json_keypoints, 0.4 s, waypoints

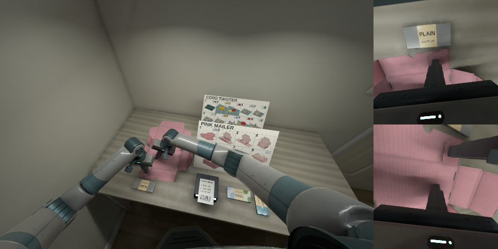R 594 147 15, 10 44 -89, 20 87 45, 0. L 501 201 22, 0 0 -100, 23 97 0, 0. Base. Camera 128 -8 807, 68 -6 -73, -9 -100 0
{"right": {"points": [581.3, 94.4, 122.6, 591.8, 138.0, 10.8, 595.8, 155.4, 19.8]}, "left": {"points": [500.9, 200.3, 141.9, 503.4, 210.3, 22.0, 498.8, 190.9, 21.9]}, "base": [0.0, 0.0, 0.000]}

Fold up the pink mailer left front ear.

{"right": {"points": [581.0, 95.3, 103.0, 591.4, 137.4, -9.3, 595.5, 154.9, -0.6]}, "left": {"points": [501.6, 200.2, 190.6, 504.5, 210.1, 70.6, 499.5, 190.8, 70.6]}, "base": [0.0, 0.1, 0.000]}
